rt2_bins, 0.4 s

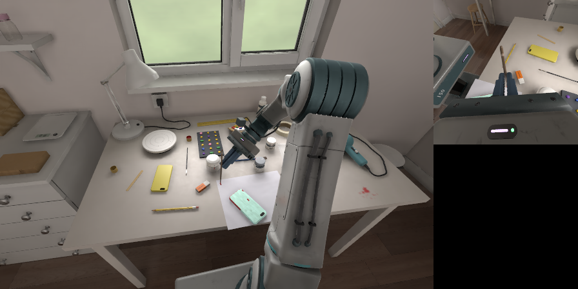R 450 17 908, -28 74 -61, 94 35 1, 5. Base. Head -11 42. Camera 6 134 1421, 72 -14 -67, -20 -98 0

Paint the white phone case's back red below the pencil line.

0 89 116 114 127 128 148 255 128 128 128 128 128
